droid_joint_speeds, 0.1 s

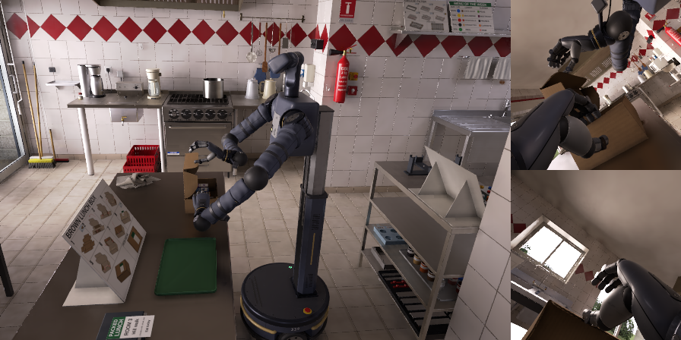R joints 49 9 -92 107 -57 -97 84, 514 62 1151, 93 -2 -37, 37 -1 93, 44, tips 14 17 125, 21 76 125, 4 76 125, -13 76 122, -27 79 109. L joints 58 43 -107 61 15 77 41, 470 151 946, -1 -83 -56, 1 56 -83, 32, tips 15 -23 125, 21 -70 125, 4 -71 125, -13 -70 122, -28 -73 109. Torso joints 829. Base. Camera 497 1674 1740, -16 -91 -38, -99 16 3

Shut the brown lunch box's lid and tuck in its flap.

[-0.03, 0.00, 0.29, 0.18, 0.61, 0.07, -0.32, 0.48, 0.000, 0.000, 0.000, 0.000, 0.000, 0.000, 0.000, 0.000, 0.000, 0.000, 0.000, 0.000, 0.000, 0.000, 0.000, 0.00, 0.00, 0.00, 0.00, 0.00, 0.00, 0.00, 0.82, 0.000, 0.000, 0.000, 0.000, 0.000, 0.000, 0.000, 0.000, 0.000, 0.000, 0.000, 0.000, 0.000, 0.000, 0.000, 0.000, 0.000, 0.000, 0.00]
